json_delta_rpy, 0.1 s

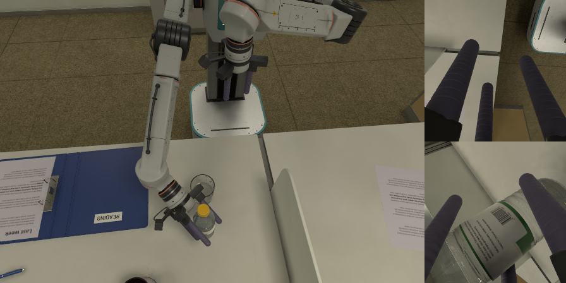R 938 -207 82, 63 58 -52, 1 -67 -74, 82. L 582 -98 304, 0 0 -100, -95 -30 0, 60. Camera 1116 -218 880, -53 6 -85, 9 100 1

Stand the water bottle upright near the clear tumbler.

{"right": {"position": {"x": 1.7, "y": 7.0, "z": -2.0}, "rotation": {"roll": 0.0, "pitch": 0.1, "yaw": -0.3}, "grip": 0.51}}
